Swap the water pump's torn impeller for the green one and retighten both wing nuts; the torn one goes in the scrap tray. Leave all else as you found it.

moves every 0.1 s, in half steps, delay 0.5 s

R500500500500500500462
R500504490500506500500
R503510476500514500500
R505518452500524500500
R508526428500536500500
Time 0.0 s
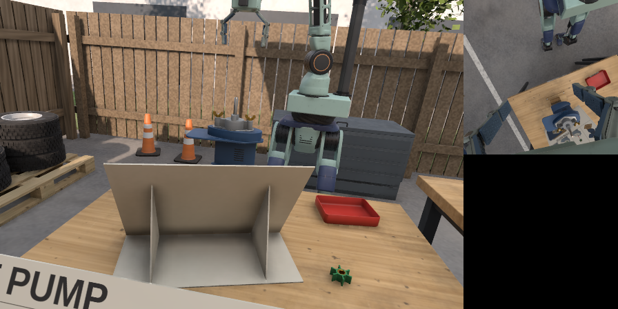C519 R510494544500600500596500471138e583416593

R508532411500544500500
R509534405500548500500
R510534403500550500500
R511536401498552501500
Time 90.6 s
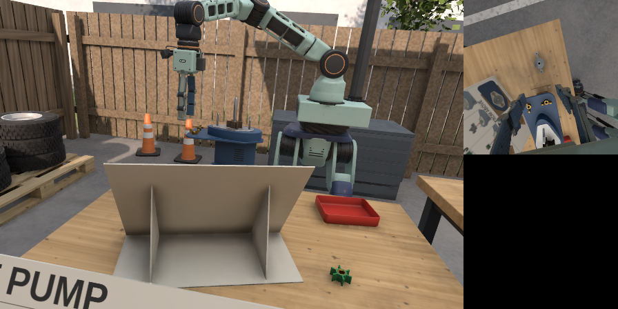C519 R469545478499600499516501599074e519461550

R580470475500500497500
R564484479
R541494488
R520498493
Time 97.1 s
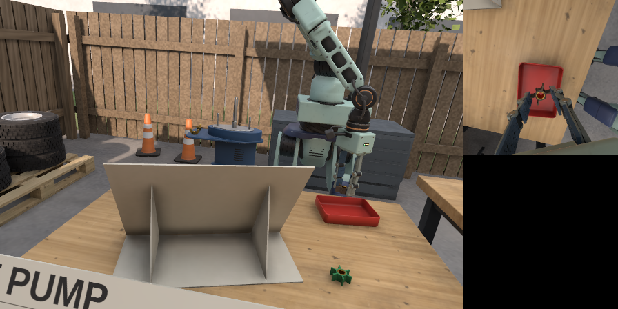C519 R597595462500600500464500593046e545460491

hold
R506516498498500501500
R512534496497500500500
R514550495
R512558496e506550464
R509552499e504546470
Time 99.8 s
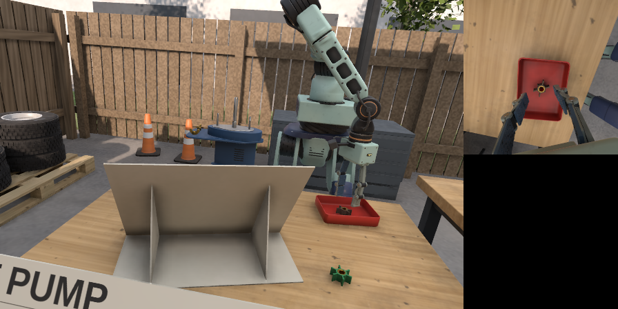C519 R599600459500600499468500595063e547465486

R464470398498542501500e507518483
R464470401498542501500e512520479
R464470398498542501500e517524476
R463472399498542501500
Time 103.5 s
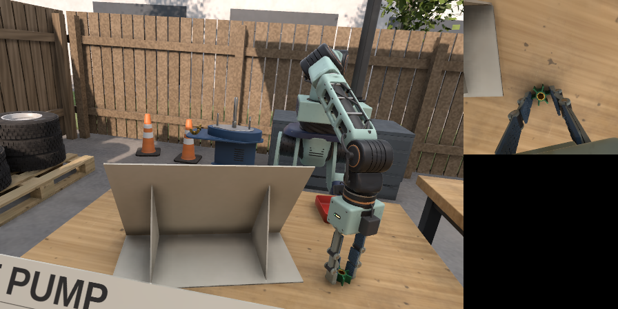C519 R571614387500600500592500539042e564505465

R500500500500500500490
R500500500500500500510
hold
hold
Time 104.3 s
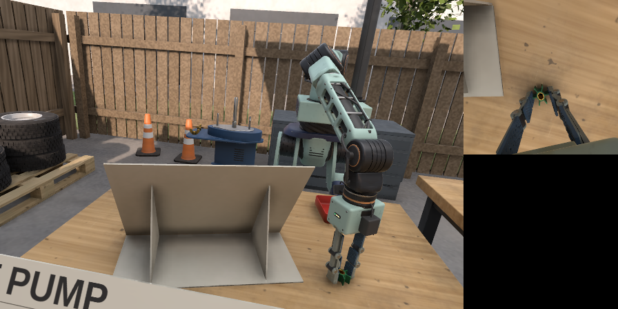C519 R571614387500600500592500539039e564505465

R502492499e491498501
R502474499
R498456501
R498442501
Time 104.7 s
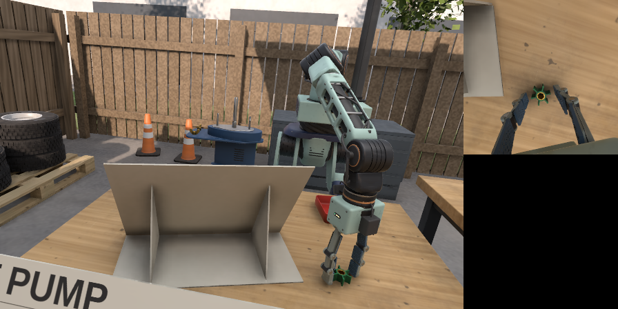C519 R571614387500600500592500539064e564505466

R498444501
R500454500500500500500
R501470502
hold
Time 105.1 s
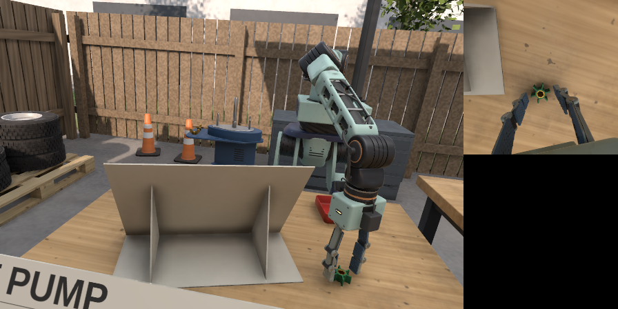C519 R571609387500600500592500539064e562502466

hold
hold
hold
hold
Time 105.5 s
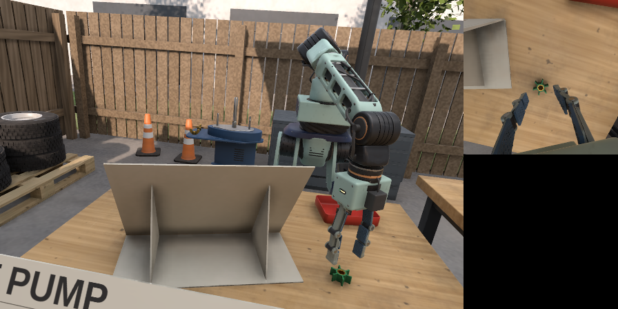C519 R571599387500600500592500539064e561494467

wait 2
R500514500
R500530500
R502544499
R500550497
R499546498
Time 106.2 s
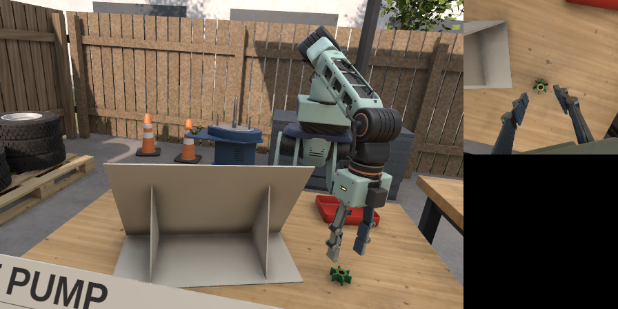C519 R571599387500600500592500539064e561494467

R499536498
R500526500
R500522500
R500514500
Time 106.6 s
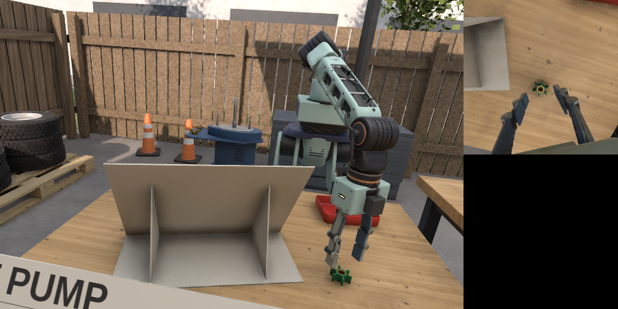C519 R571606387500600500592500539064e563500466

hold
hold
R500500500500500500477
hold
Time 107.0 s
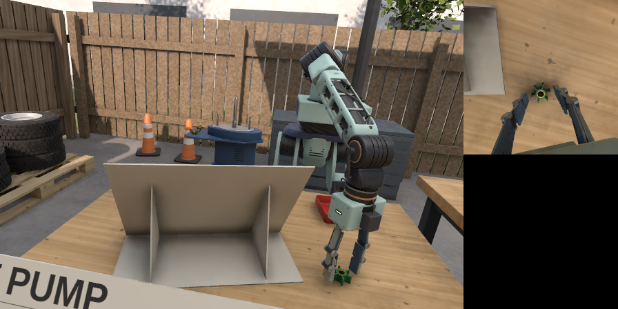C519 R571613387500600500592500539064e564505466

hold
hold
hold
R500498500500500500495
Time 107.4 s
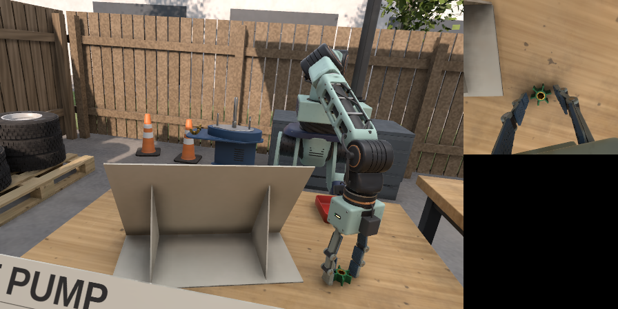C519 R571614387500600500592500539063e564506465

hold
R500500500
hold
hold
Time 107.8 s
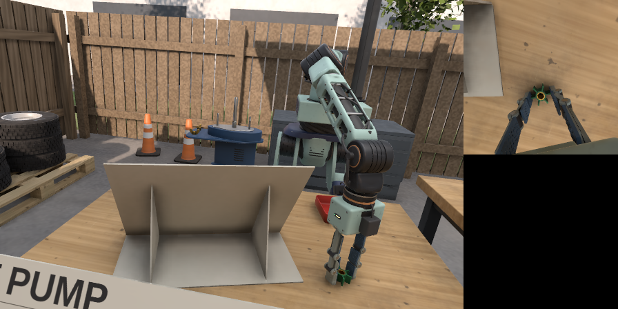C519 R571614387500600500592500539043e564506465

hold
R500482500
R500462500e487474506
R500436500e483458510
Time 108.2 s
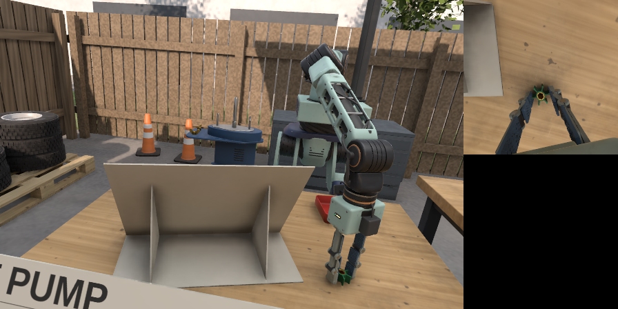C519 R571614387500600500592500539040e564505465

R498418501
R495402503
R494398509
R491396511500498500500
R491394511e483438524
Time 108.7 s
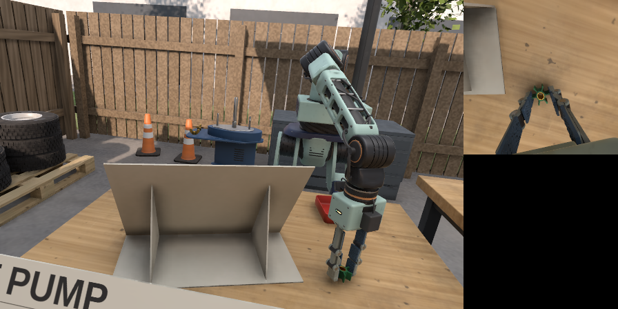C519 R571609387500600500592500539040e562500466

R489394513502498499500
R486396515502498499500
R485398518502496499500
R484398519
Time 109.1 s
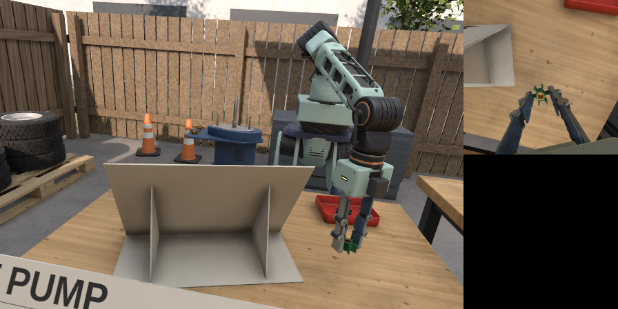C519 R570591388500600500592500539040e560488469

R478402525503496500500
R473410534503494500500e482452540
R459430549500490500500
R443450562500488500500
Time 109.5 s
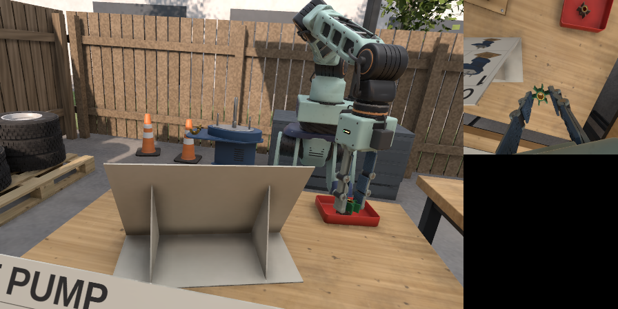C519 R568565391500600499591500540040e556471477

R439464573502488499500
R438468575502486499500
R434470576502486499500
R433470579502486499500e465470576
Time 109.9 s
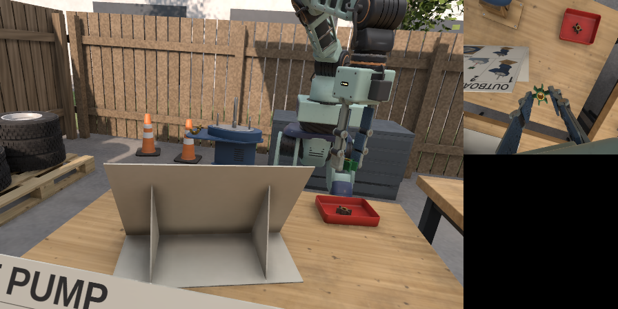C519 R563544398500600500590500544040e552459486

R435472578502486499500e471476574
R433472579503486500500e477474575
R435470578503486500500e483476573
R434470576500486500500
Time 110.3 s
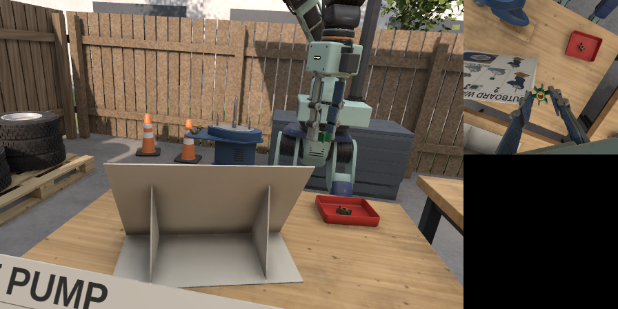C519 R551537411500600499586500552040e546451498

R432472577502486499500
R435472578503486500500
R433474579503486500500
R436476579502486499500e491492567
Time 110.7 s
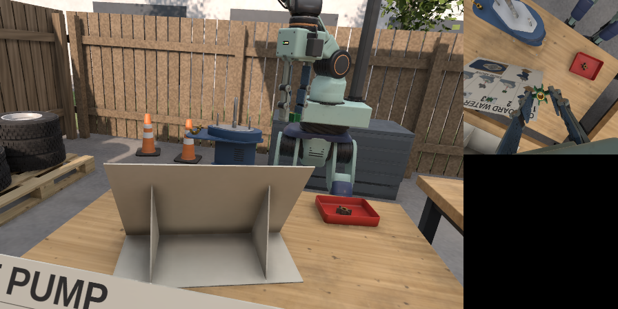C519 R536530431500600499579500562040e539443519

R435484575500486500500e491498563
R441492569501486502500e494500553
R455496554503490500500
R471498535502494499500
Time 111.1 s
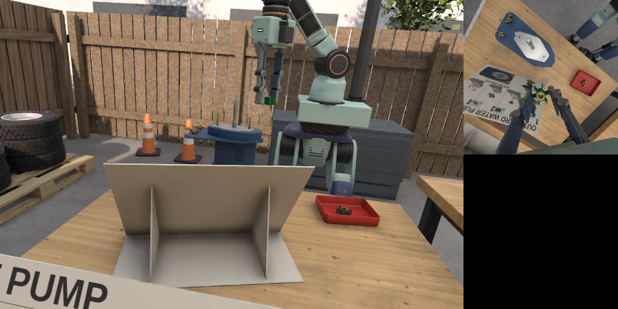C519 R523525446500600499573500569040e538440531

R486500515
hold
R500500500501500502500
hold
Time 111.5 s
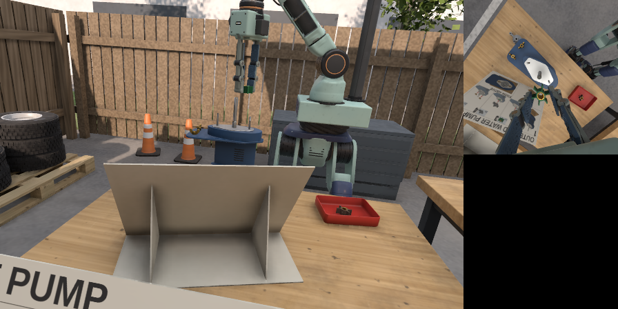C519 R510521462500600499565501576040e537439545

hold
hold
hold
R497510500500498500500
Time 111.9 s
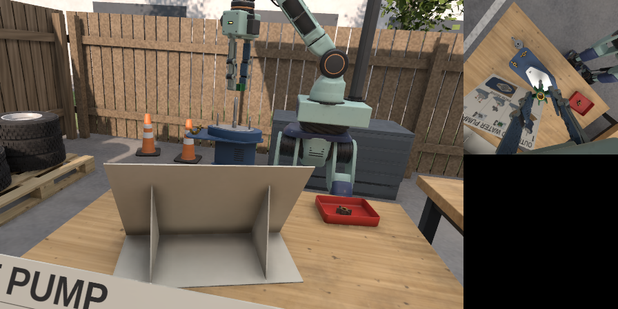C519 R506521467501600500563500578040e536439548

R497522500500496500500
R499530498
R502530499
R500538500
R498548501
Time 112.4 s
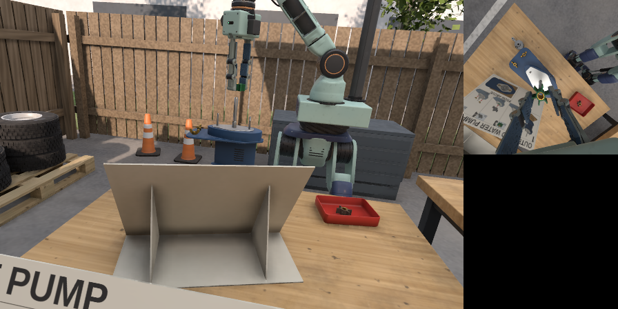C519 R506521467500600500562500578040e536439548

R497568500
R500568500e478524496
R500556500
R500540500
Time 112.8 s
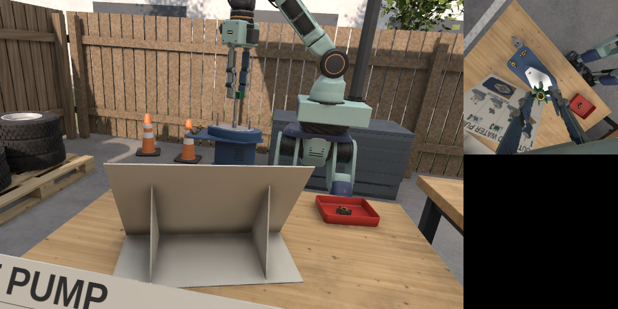C519 R506528467500600500561500579041e534441548

R500528500
R500526500
R500524500
R500520500
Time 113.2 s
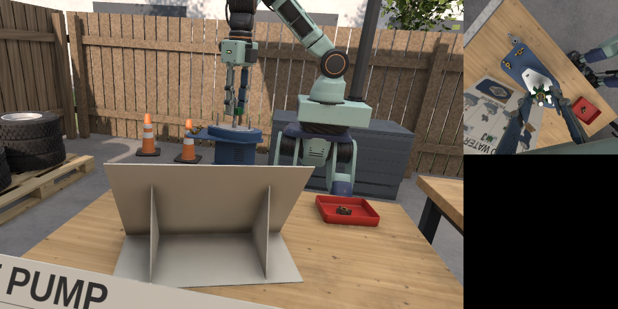C519 R506540467500600500561500579044e531444547

R500512500
R500504500500500500490
hold
hold
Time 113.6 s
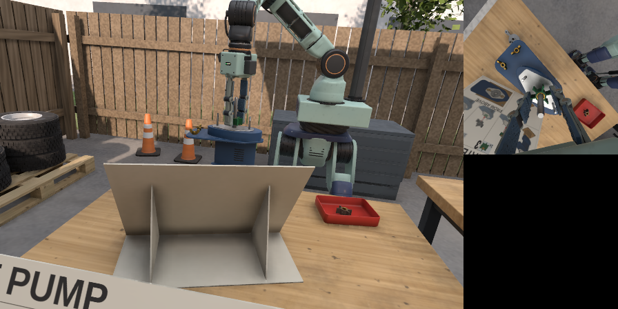C519 R506547467500600500561500579046e529447546

hold
hold
hold
R500502500500500500514
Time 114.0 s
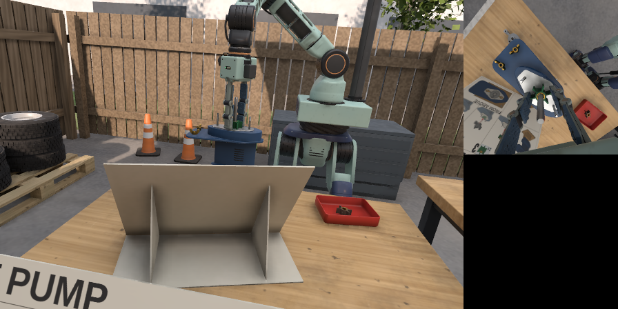C519 R506549467500600500561500579046e528447545

hold
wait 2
R500490500
R500474500
R499452498500500500516
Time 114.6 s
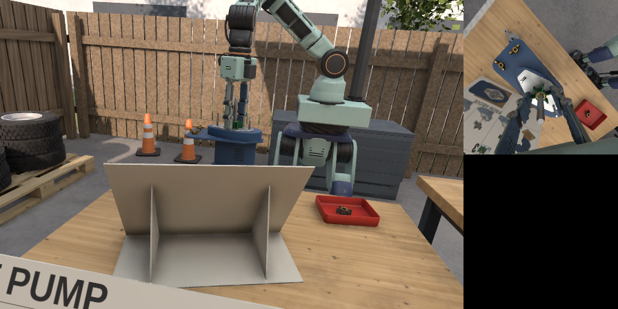C519 R506549467500600500561500579057e528447545

R500432500e517480510
R498418501e520478511
R498414501e520478508
R482426503500496500500
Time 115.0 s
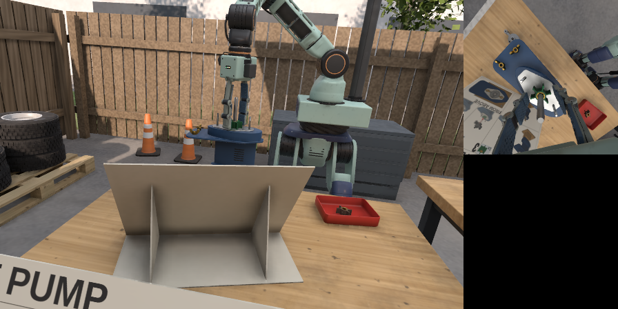C519 R506546467500600500561500579060e529446546

R459450512500488500500
R436488521502484499500
R419520523502480499500
R414548524500478500500
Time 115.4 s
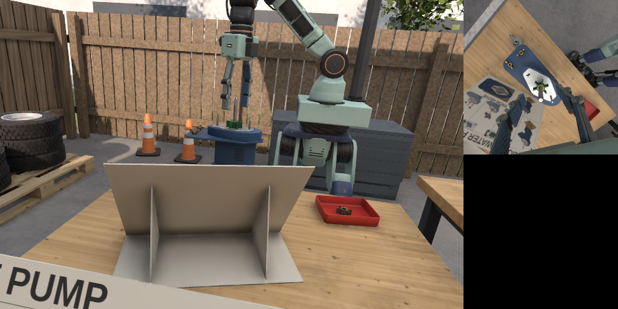C519 R505530467500600500561500579076e533441548

R417562524500478500500e457554506
R418568526501478502500e456560504
R420570522500480503500
R423574523500480503500
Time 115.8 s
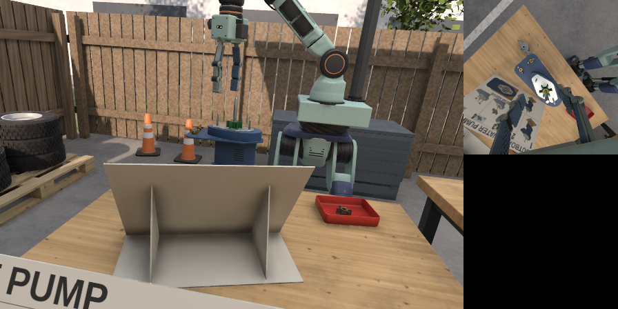C519 R493525471500600500552500586076e530445549

R425574521500480503500
R434578517500484503500
R449584514498488501500e473560497
R461592510498490501500e474562498
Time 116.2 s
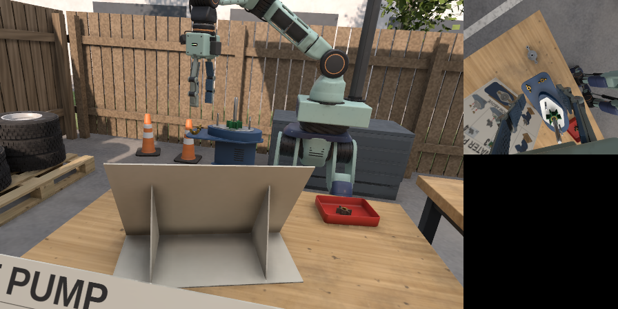C519 R478537476501600501539499592076e523454550

R468600510500490503500e478560496
R473604507500492503500e481558491
R475604506500494503500e483562490
R473600507500494503500e485562486
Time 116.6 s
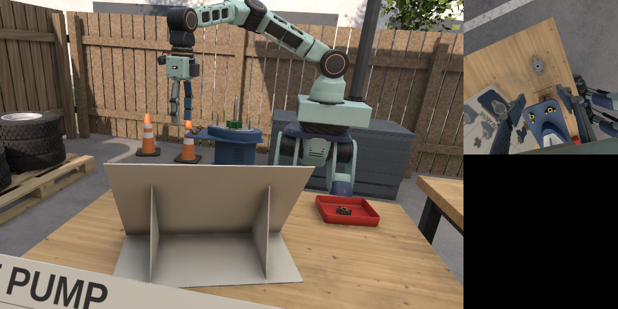C519 R463554480501600500527499596076e516467548

R476598507498494501500e488564486
R481580504498496501500e492556489
R488558504
R494532502500498503500
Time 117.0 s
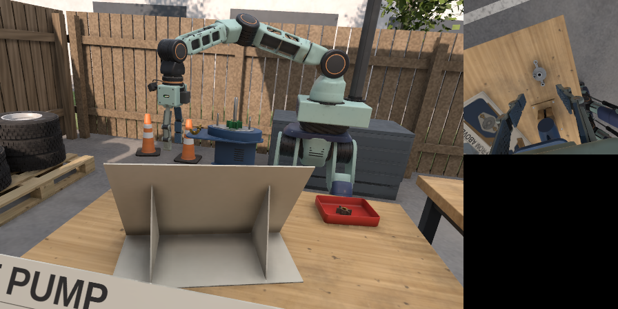C519 R456575483501600500520499598076e511481547

R498512501
hold
hold
hold
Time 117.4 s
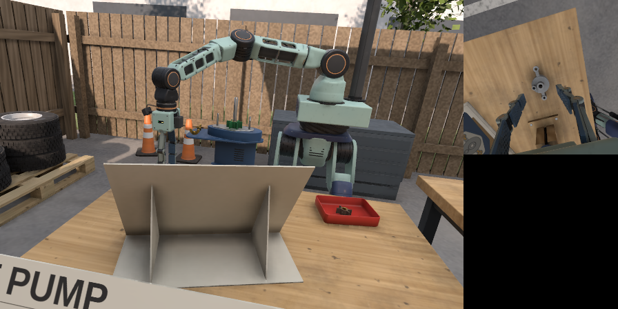C519 R451595484501600500517500599076e508494544

hold
hold
hold
R502514499
R502530499502500499500
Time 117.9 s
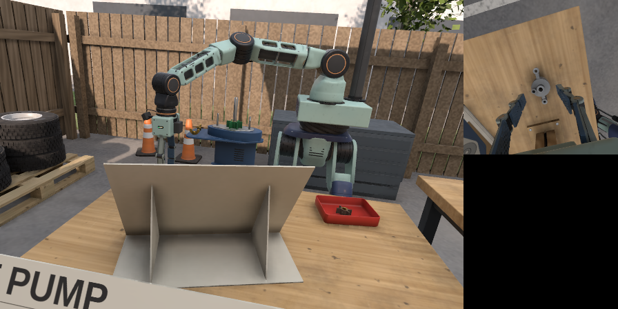C519 R451597484500600500516500599076e508497543

R502540499
R502542499
R500542500
R499538498
R500534500
R501528502
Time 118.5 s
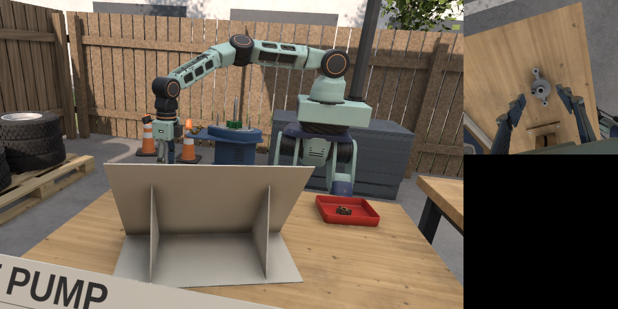C519 R451601484500600501516499599076e508499542

R500516500
hold
hold
R500500500500500500463
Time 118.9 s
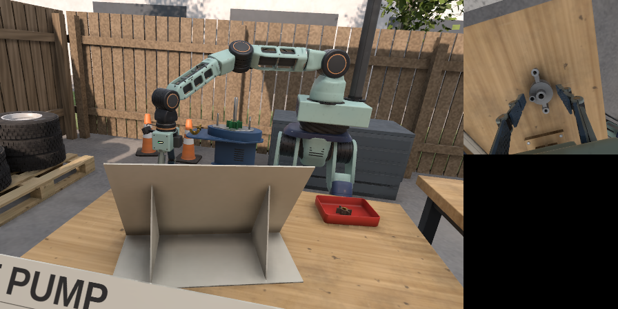C519 R451611484500600501516499599076e508505539

hold
hold
hold
hold
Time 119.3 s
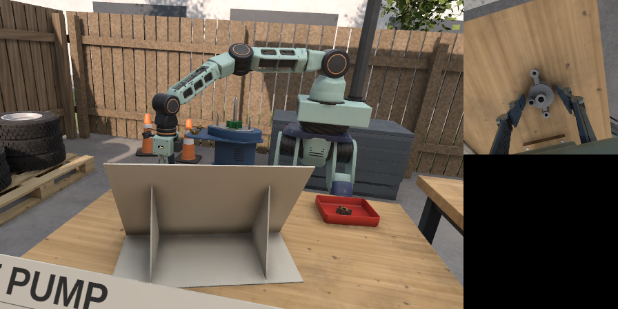C519 R451613484500600501516499599076e508507539

hold
hold
hold
R500482500
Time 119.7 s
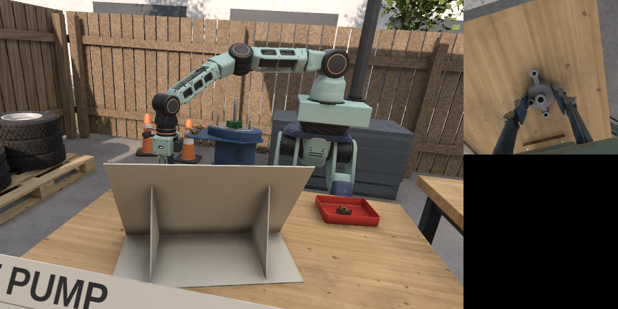C519 R451613484500600501516499599056e508507539

R500460500e498480514
R498432501
R501414502
R500398500
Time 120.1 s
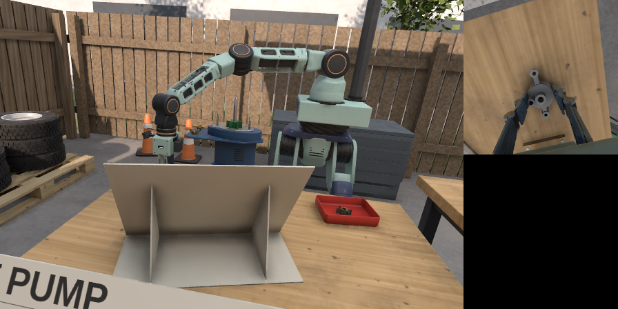C519 R451613484500600501516499599056e508507539

R500394500
R500394500e507446510
R500394500e509450509
R498392501e512450506
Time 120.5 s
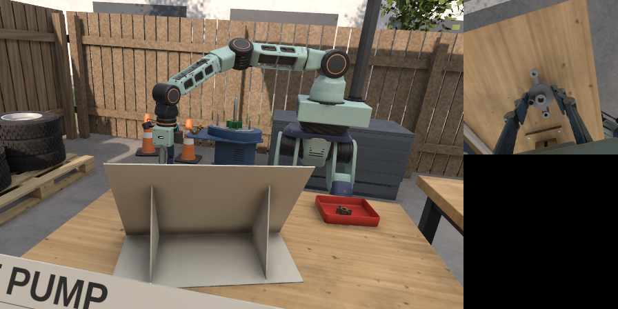C519 R451600484500600500516500599056e508498542

R498394501
R499398498
R503404498
R517412493
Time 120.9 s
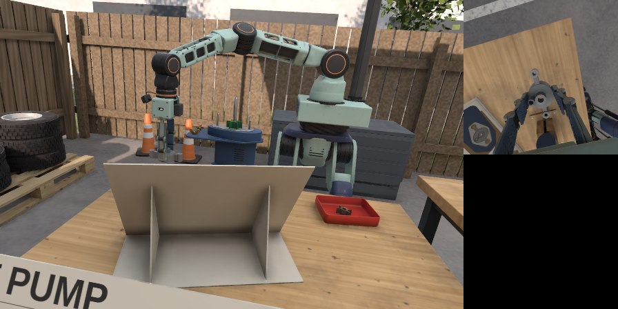C519 R451580484500600500516500599056e509488544

R535424490e517456510
R554430484e520452518
R569428480e524446517
R577428477
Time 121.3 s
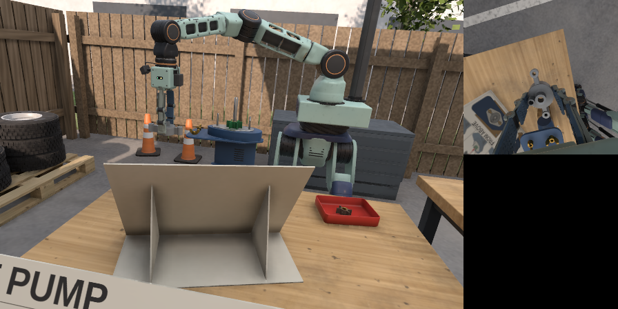C519 R451555484500600500516500599056e513475545

R579432476
R580438475
R583442476
R591454473e531460505
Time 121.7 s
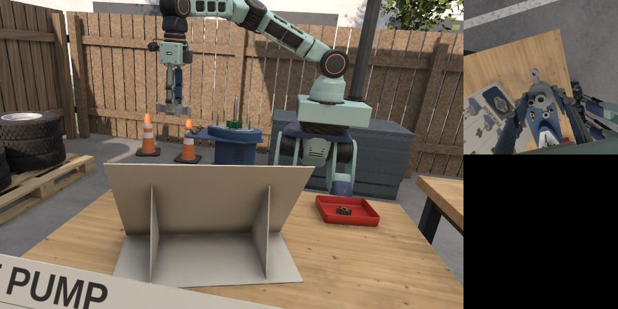C519 R460540481500600500516500599056e516467547

R597468471e528464505
R595486472e526468502
R589496474e523474498
R568500479
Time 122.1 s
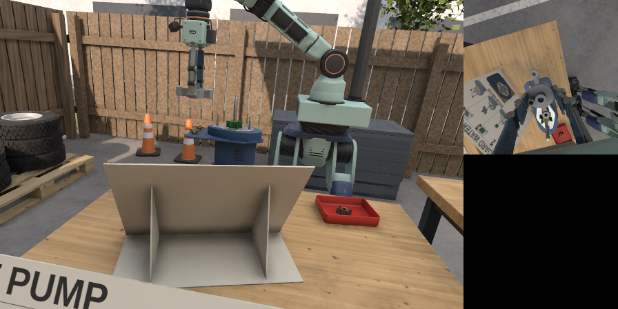C519 R477526475499600500516500599056e523454549

R542498487499502498500
R520498493
hold
R500500500
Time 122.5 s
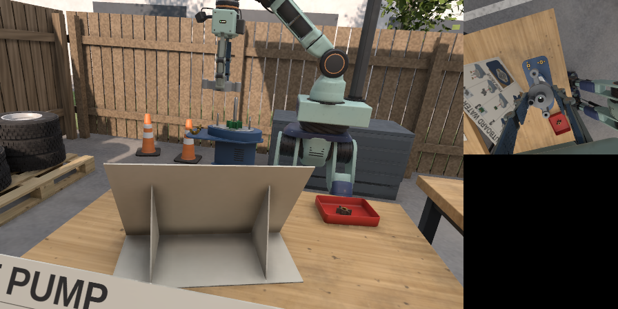C519 R500521469500600501516499599056e531444550

hold
hold
hold
hold
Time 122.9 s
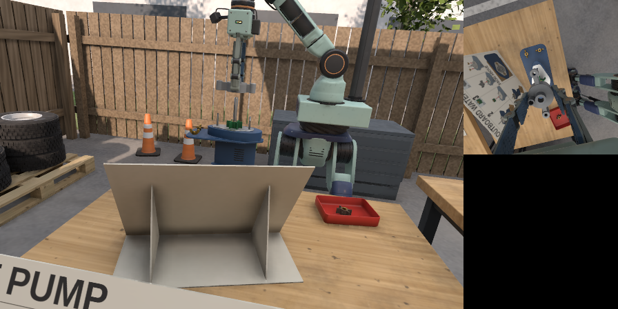C519 R505520467500600500517500599056e533442549

R501516502
R504534502500498500500
R504546502
R501548502
R500544500
R500538500
R500532500e488514501
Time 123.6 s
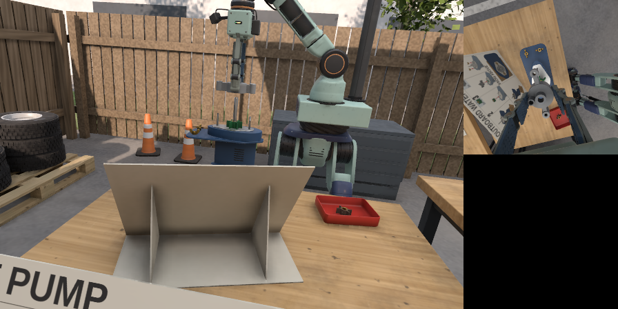C519 R506523467500600500517500599056e532443550

R500532500e488514501
R500538500e489514498
R502540499e489514498
R500536500
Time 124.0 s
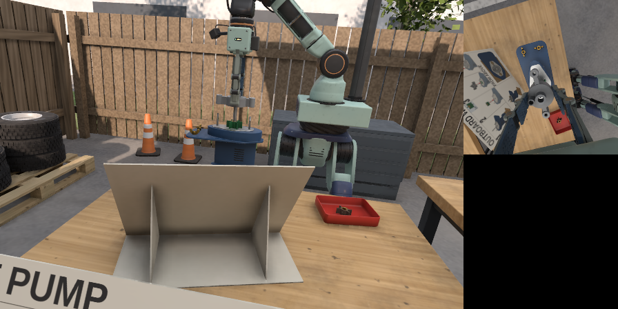C519 R506533467500600500516500599056e530445549

R501532502
R500526500
R501520502
R501512502
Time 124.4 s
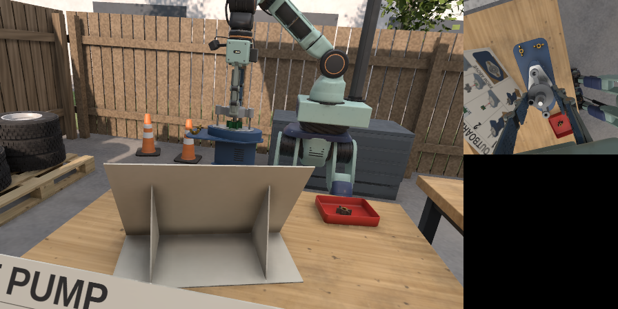C519 R506539467500600500516500599056e528448549

hold
hold
hold
hold
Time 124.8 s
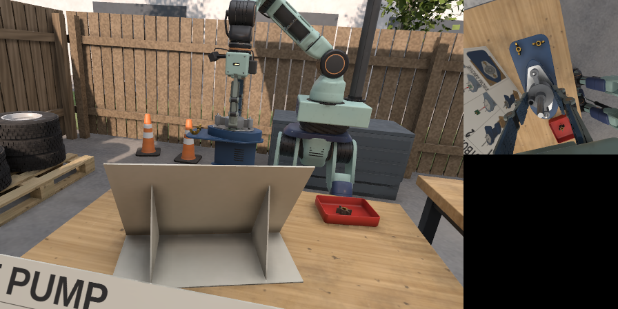C519 R506547467500600500516500599056e526450548

hold
hold
R501508502500500500518
hold
hold
R499500498498500501500
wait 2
R500492500
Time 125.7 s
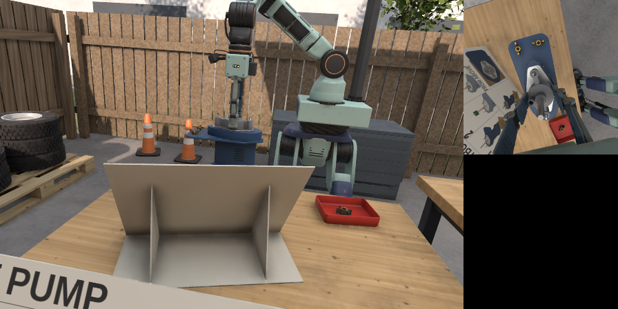C519 R506548467500600501516499599059e525451548

R500476500
R498460501
R491448501
R473450504e505494507
